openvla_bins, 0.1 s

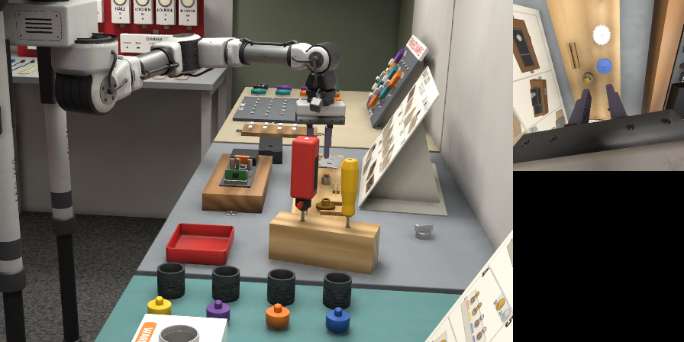R 145 -43 1766, -2 96 29, -100 -1 -3, 27. Base. Camera 1405, 2 -96 -28

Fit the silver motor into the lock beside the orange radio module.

131 134 128 128 128 128 64 128 128 128
